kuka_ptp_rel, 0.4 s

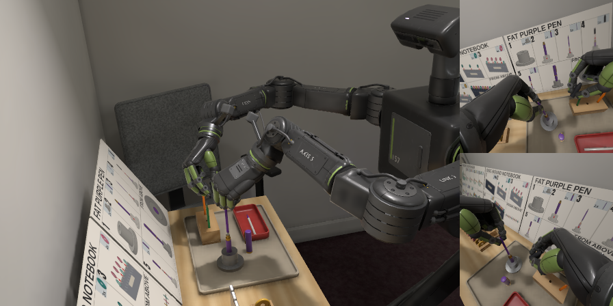R joints 93 44 -88 83 -71 48 -154, 580 -107 166, -19 54 -82, 95 33 0, 2, tips 15 40 123, 24 56 125, 6 56 125, -10 43 56, -22 42 51. L joints 95 23 -83 97 58 -78 95, 561 -6 181, 10 -35 -93, -98 -22 -3, 0, tips 15 -37 124, 16 -54 126, 7 -44 66, -10 -42 59, -21 -41 54. Torso joints 299. Base. Camera 721 919 723, -17 -90 -41, -97 22 -7

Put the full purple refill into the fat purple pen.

R: GRIP(0.0)
L: PTP_REL {A1 -0.50, A2 0.21, A3 -0.21, A4 0.28, A5 -0.51, A6 0.29, A7 0.20}
